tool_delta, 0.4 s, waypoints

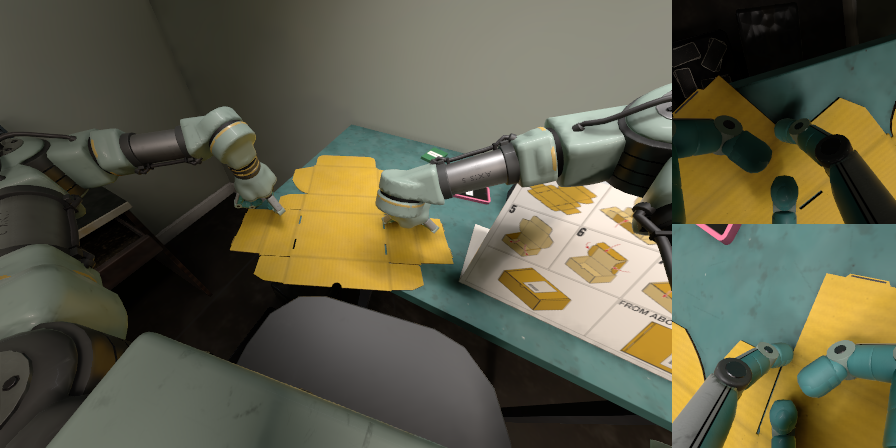R 203 430 409, 39 76 52, -20 62 -76, 10, tips 0 0 147, 16 10 108, -17 9 108. L -180 428 436, 6 97 24, 23 -25 94, 9, tips 0 0 147, 16 -9 108, -17 -9 108. Base. Head 17 49. Camera 443, 0 75 66, 100 0 0

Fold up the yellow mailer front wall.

R505480480499500500503t500505497i500500500m500500501 L502510467501500500501t500498499i500500500m500500500 B500500500
